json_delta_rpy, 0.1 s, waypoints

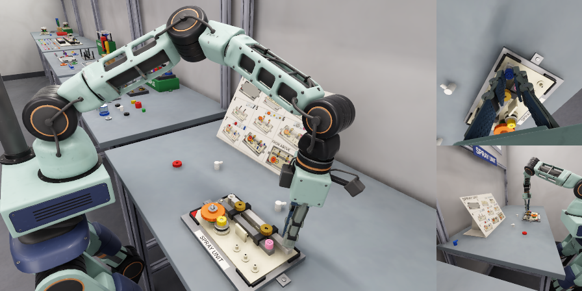R 384 -424 68, -9 9 -99, -71 -71 0, 17. Base. Camera 15 -713 525, 48 74 -47, 84 -55 -1

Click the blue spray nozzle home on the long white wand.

{"arm": {"position": {"x": -0.1, "y": 0.0, "z": -12.3}, "rotation": {"roll": 0.0, "pitch": -0.1, "yaw": 0.0}, "grip": 0.00}, "base": {"forward": 0.3, "left": 0.0, "turn_left": 0.0}}
